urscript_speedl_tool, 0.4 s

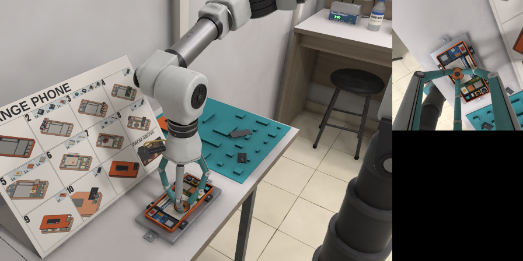R -17 589 566, 0 100 0, 9 0 100, 25, tips 0 -18 199, 16 9 199, -17 10 199. Base. Camera 626, 1 56 83, 100 -3 0

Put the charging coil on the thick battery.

speedl(in_tool([0.000, 0.000, 0.000, 0.00, 0.00, 0.00]), a=5)
rq_move(207)
set_thumb([0.000, -0.021, 0.004])
set_index([0.025, 0.014, 0.006])
set_middle([-0.024, 0.013, 0.005])
set_base([0.000, 0.000, 0.000])
